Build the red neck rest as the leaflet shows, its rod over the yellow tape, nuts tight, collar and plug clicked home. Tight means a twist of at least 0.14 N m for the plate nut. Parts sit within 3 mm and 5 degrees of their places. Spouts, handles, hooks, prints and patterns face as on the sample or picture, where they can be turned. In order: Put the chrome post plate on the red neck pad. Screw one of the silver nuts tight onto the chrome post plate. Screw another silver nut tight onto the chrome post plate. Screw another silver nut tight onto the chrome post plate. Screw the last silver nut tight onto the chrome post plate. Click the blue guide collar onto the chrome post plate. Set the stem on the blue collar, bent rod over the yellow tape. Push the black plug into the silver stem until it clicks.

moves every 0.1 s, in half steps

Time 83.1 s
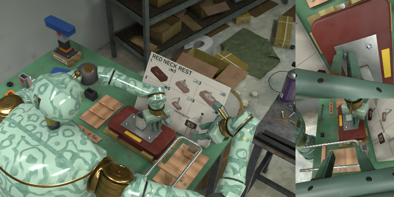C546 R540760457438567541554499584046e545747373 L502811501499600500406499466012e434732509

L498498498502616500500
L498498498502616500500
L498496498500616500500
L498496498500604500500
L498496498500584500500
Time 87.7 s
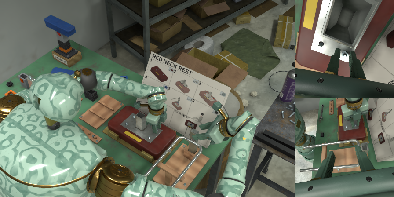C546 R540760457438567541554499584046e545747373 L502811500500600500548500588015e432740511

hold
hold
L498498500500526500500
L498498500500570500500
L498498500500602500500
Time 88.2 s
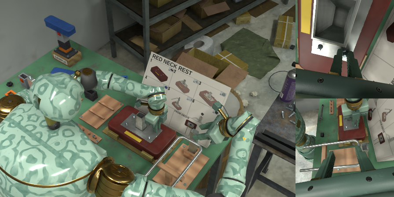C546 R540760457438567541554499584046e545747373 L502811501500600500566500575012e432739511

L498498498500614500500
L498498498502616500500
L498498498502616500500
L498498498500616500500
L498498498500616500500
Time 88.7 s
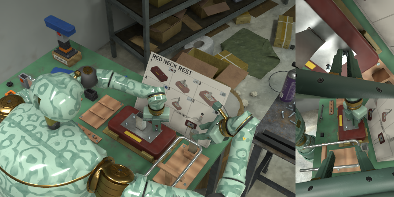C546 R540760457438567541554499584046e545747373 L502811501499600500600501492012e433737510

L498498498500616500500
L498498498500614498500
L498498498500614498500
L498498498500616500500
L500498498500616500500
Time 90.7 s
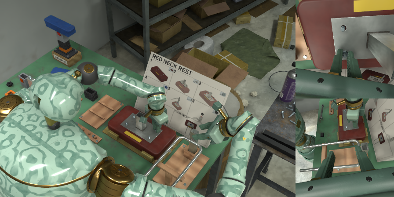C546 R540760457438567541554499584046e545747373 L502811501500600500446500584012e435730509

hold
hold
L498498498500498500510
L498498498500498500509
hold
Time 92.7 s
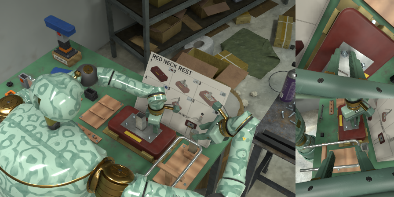C546 R540760457438567541554499584046e545747373 L502811500500600500481500402021e434734510

L500500500500384500500
L500500500500384500500
L498498500500386500500
L498498500500386500500
L498498500500384500500
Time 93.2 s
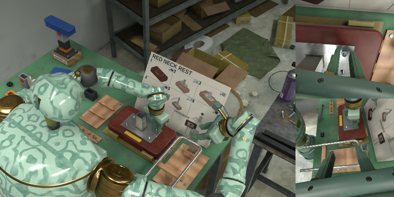C546 R540760457438567541554499584046e545747373 L502811500500600500575500434021e433735510

L498500500500384500500
L500500500500384500500
L500500500500384500500
L500498500500384500500
L498498500498384500500
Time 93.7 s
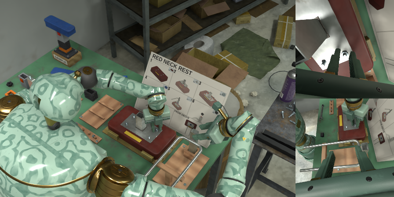C546 R540760457438567541554499584046e545747373 L502811501500600501595500532021e433738511

L498500500498388500500
L498500500500406500500
L500498500500428500500
L500498498500460500500
hold
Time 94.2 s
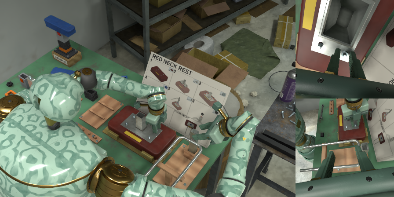C546 R540760457438567541554499584046e545747373 L502811501500600500550500587021e432740511

hold
L498500500500500500479
hold
hold
hold
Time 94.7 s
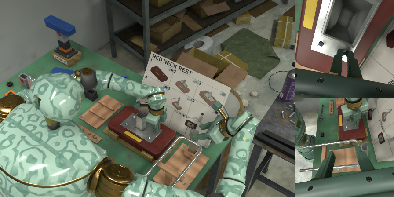C546 R540760457438567541554499584046e545747373 L502811501500600500548500588012e432740511

L498500500500508500500
L498500498500548500500
L498500498500588500500
L498498498500610500500
L498498498502616500500
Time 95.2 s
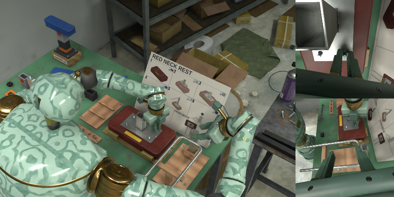C546 R540760457438567541554499584046e545747373 L502811501500600500579500561012e432738511

L498498498502616500500
L498498498500616500500
L498498498500616500500
L498498498500616500500
L498498498500616500500
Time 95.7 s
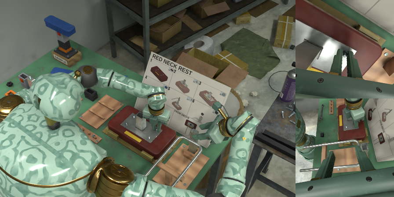C546 R540760457438567541554499584046e545747373 L502811501499600500588501452012e433736510

L498498498500616498500
L498498498500616498500
L498498498500614500500
L500498498500614500500
L500498498500616500500
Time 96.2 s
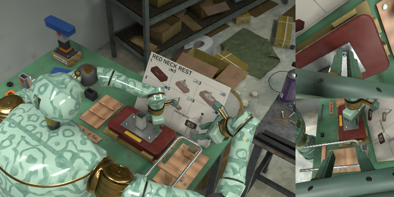C546 R540760457438567541554499584046e545747373 L502811501500600500503500400012e434734510

L500498498500616500500
L498498498500616500500
L498498498500616498500
L498498498500616498500
L498498498500616500500
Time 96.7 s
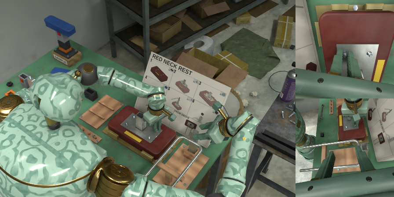C546 R540760457438567541554499584046e545747373 L502811501500600500415500447012e434732510

L498498498502612500500
L498498498502590500500
L498498498500564500500
L498498498500536500500
hold
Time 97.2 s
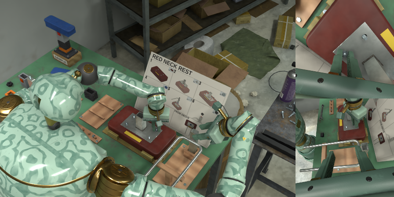C546 R540760457438567541554499584046e545747373 L502811501500600500401500513012e434731509

hold
L498498498500504500512
hold
hold
hold
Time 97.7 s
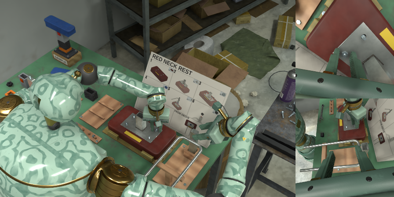C546 R540760457438567541554499584046e545747373 L502811500500600501401500515024e434731509

hold
hold
L500498500500456500500
L500498500498410500500
L498498500498390500500
L498498500500390500500
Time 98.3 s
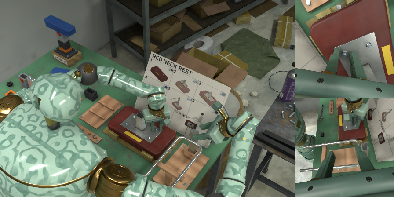C546 R540760457438567541554499584046e545747373 L502811501500600500406500465024e434731509

L500498498500390500500
L500496498500390500500
L498496500500390500500
L498496500500390500500e495510503
L500498500498390500500
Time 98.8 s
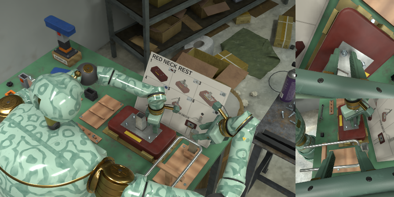C546 R540760457438567541554499584046e545747373 L502810500499600500478500403024e434733510

L500498500498394500500
L498498500500416500500
L498494500502442500500
L500488500500466500500
L498480498500478500500
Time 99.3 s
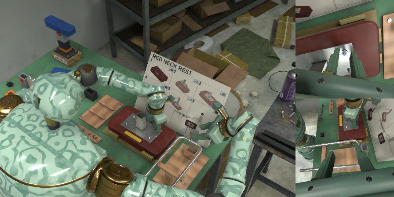C546 R540760457438567541554499584046e545747373 L502809500500600500542500409024e433733510

L488474486500476500500
L477474468500468500500
L462484447500464500500
L450494433500462500500
L437498439500460500500
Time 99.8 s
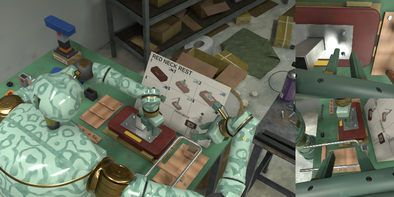C546 R540760457438567541554499584046e545747373 L496805492500600500564501423024e430729514

L426498457500460500500
L412500491498462500500
L401500522498462502500
L395502543500464502500
L396502550500466502500
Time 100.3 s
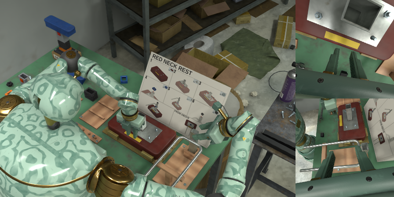C546 R540760457438567541554499584046e545747373 L472805490500600501588500452024e414728527

L396502552500468502500
L396502552500468502500
L394502551500466502500
L394502553500466502500
L394502553500466502500
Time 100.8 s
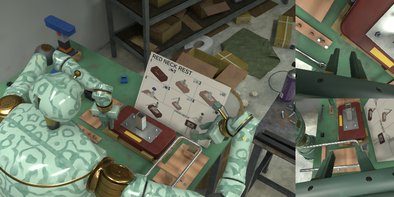C546 R540760457438567541554499584046e545747373 L445805502500600500598500480024e385728537

L396502552500468502500
L396502552500468500500
L396500554502466500500
L394502553502466502500
L401508548500466502504e384500466
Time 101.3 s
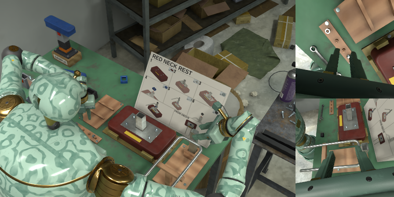C546 R540760457438567541554499584046e545747373 L419805515501600500599499510024e352729534

L425526536500466502500
L456540523500466502500
L478542511500474502500
L493532505500482500500
L498516500
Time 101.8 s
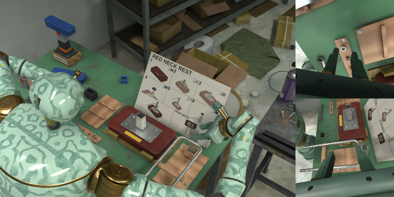C546 R540760457438567541554499584046e545747373 L407813520500600500594500534028e340732530

L500504500502496500503
hold
hold
hold
hold
L499512496498500500491
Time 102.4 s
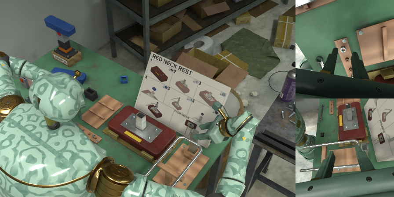C546 R540760457438567541554499584046e545747373 L407814520500600500593500537031e341733530

L497524491498500502489
L495528493
L497524495
L498522498
L500518498
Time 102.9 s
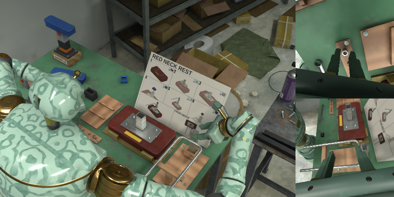C546 R540760457438567541554499584046e545747373 L407821519499600499593501537020e342736531

L500510500
hold
hold
L500500500500500500480
hold
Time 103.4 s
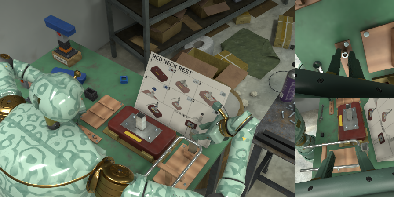C546 R540760457438567541554499584046e545747373 L407822519499600499593501537012e343736531

hold
hold
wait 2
L500484498500496500500
L500466498500492498500
L500446500500482498500
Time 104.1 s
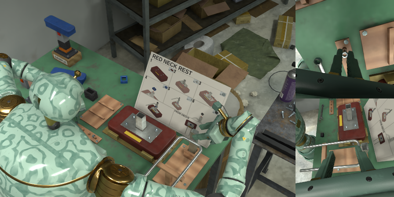C546 R540760457438567541554499584046e545747373 L407818519500600500591500541012e342735530

L503434496500472500500
L527432486500468500500e517472509
L555440473500470500500
L580462461500478500500
L593484455500486500500
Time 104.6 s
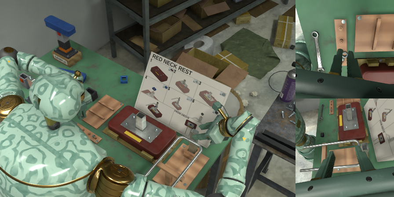C546 R540760457438567541554499584046e545747373 L420804513500600500579500562012e350730534

L597496451498490500500
L600496450498492500500
L600496450498492498500
L599496452500492498500e614508495
L599496454500492498500e614504485
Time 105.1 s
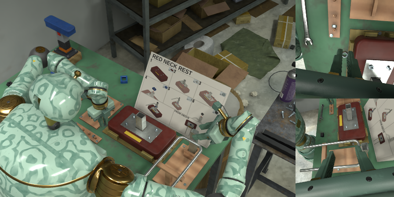C546 R540760457438567541554499584046e545747373 L446803501499600500574500568012e382732537

L599496452498492498500e607508477
L599498452498492498500e602512470
L599498452500492498500e602508462
L599496454500492498500
L599494454500490498500
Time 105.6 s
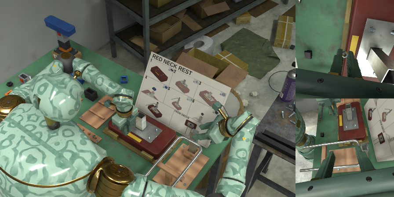C546 R540760457438567541554499584046e545747373 L472802489499600500568501573012e410734529

L599496456500490498500
L595498463500486498500
L575498488500476498500
L550496514500466498500
L530496529498464498500
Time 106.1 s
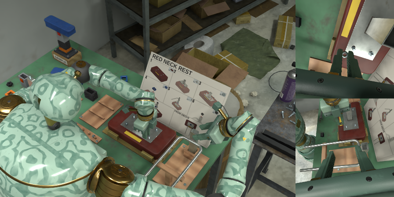C546 R540760457438567541554499584046e545747373 L491801485500600500551500586012e427735517

L519500532500468500500
L512508522500476500500
L506512511500484500500
L501510504500492498500
hold
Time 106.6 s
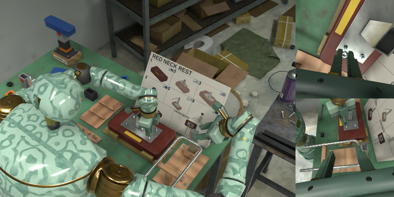C546 R540760457438567541554499584046e545747373 L494803489500600500537500593012e427737516

hold
hold
L498510502
L497520504
L498522502
L498516500
